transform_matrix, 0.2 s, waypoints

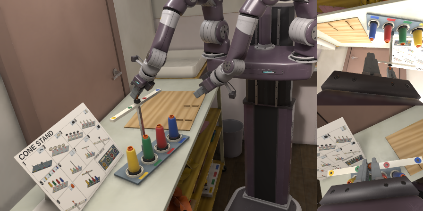R 399 -425 307, -5 -64 -77, -100 7 1, 13. L 273 -191 279, -12 -76 -63, 99 -16 1, 0. Base. Camera 1331 353 795, -74 -53 -42, -52 84 -13
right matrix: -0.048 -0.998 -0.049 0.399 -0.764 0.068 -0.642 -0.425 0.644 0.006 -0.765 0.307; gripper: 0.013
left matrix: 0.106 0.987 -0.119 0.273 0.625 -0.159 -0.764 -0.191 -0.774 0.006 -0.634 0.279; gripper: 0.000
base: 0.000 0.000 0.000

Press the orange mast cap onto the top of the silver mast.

right matrix: -0.048 -0.998 -0.049 0.399 -0.763 0.068 -0.642 -0.425 0.644 0.006 -0.765 0.307; gripper: 0.006
left matrix: 0.106 0.987 -0.119 0.273 0.625 -0.159 -0.764 -0.191 -0.774 0.006 -0.634 0.280; gripper: 0.003
